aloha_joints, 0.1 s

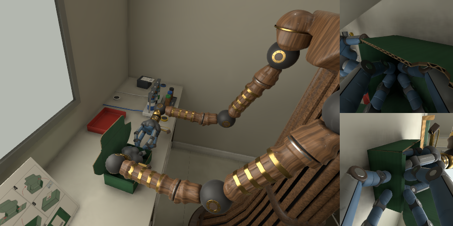R joints 35 14 -29 78 74 -85 -43, 672 -98 68, 18 91 -38, 75 13 65, 41, tips 0 -28 178, 33 1 179, 2 32 179, -28 2 177. L joints 11 28 -32 63 65 -83 -43, 682 -57 28, -14 -76 -63, -61 57 -55, 13, tips 0 18 178, 14 -1 177, 0 -15 177, -18 0 179. Torso joints 529. Base. Camera 501 673 846, 4 -83 -56, -98 -13 12
[0.200, 0.492, -0.562, 1.094, 1.143, -1.450, -0.758, 0.07, 0.000, 0.018, 0.178, 0.014, -0.001, 0.177, 0.000, -0.015, 0.177, -0.018, 0.000, 0.179, 0.608, 0.238, -0.514, 1.362, 1.293, -1.485, -0.755, 0.21, 0.000, -0.028, 0.178, 0.033, 0.001, 0.179, 0.002, 0.032, 0.179, -0.028, 0.002, 0.177, 0.529, 0.000, 0.000, 0.000]

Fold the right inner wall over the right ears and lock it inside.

[0.189, 0.494, -0.565, 1.087, 1.149, -1.444, -0.759, 0.17, 0.000, 0.020, 0.180, 0.033, -0.010, 0.184, 0.010, -0.033, 0.184, -0.022, 0.002, 0.180, 0.598, 0.239, -0.517, 1.340, 1.305, -1.474, -0.774, 0.19, 0.000, -0.027, 0.177, 0.030, 0.000, 0.179, 0.000, 0.031, 0.178, -0.027, 0.004, 0.177, 0.529, 0.000, 0.000, 0.000]
